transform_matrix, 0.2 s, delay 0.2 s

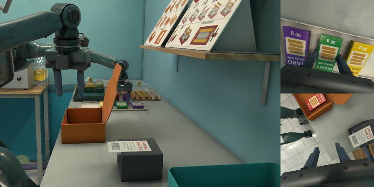R 450 -200 213, -1 14 -99, 100 -1 -1, 50. L 492 489 23, 0 0 -100, -97 -24 0, 57. Base. Camera 706 -924 361, -8 98 -19, 100 9 4
right matrix: 0.016 1.000 -0.005 0.450 0.990 -0.015 0.144 -0.200 0.143 -0.007 -0.990 0.213; gripper: 0.050
left matrix: 0.244 -0.970 -0.001 0.492 -0.970 -0.244 -0.001 0.489 0.000 0.001 -1.000 0.023; gripper: 0.057
base: 0.000 0.000 0.000

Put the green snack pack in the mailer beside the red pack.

left matrix: 0.244 -0.970 0.000 0.492 -0.970 -0.244 -0.001 0.489 0.001 0.000 -1.000 0.068; gripper: 0.055
